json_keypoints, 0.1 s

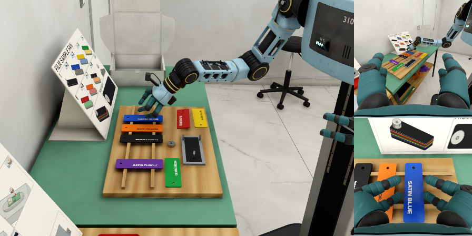R 577 -370 57, 64 -28 -71, -40 -92 0, 39, tips 19 -27 112, 19 28 112, -19 28 112, -19 -28 112. L 354 279 315, 23 -97 -7, -97 -22 -7, 112, tips 19 66 131, 19 -66 131, -19 -66 131, -19 66 131. Base. Camera 1024 788 719, -40 -78 -48, -90 44 3
{"right": {"points": [499.8, -335.8, 142.7, 588.7, -342.6, 57.2, 565.0, -396.5, 57.1], "thumb": [18.6, -27.4, 111.7], "index": [18.6, 27.7, 112.0], "middle": [-18.6, 27.7, 112.0], "ring": [-18.6, -27.7, 112.0]}, "left": {"points": [326.1, 395.5, 323.4, 289.7, 264.2, 310.2, 417.6, 293.8, 319.8], "thumb": [18.6, 66.1, 131.0], "index": [18.6, -66.1, 131.0], "middle": [-18.6, -66.1, 131.0], "ring": [-18.6, 66.2, 131.0]}, "base": [0.0, 0.0, 0.000]}

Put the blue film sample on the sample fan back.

{"right": {"points": [508.6, -341.7, 126.3, 596.6, -350.7, 40.6, 574.1, -401.3, 40.6], "thumb": [18.6, -24.4, 108.7], "index": [18.6, 24.7, 109.0], "middle": [-18.6, 24.7, 109.0], "ring": [-18.6, -24.7, 109.0]}, "left": {"points": [326.3, 395.6, 323.2, 289.8, 264.3, 310.1, 417.8, 293.9, 319.8]}, "base": [-0.1, 0.0, 0.000]}
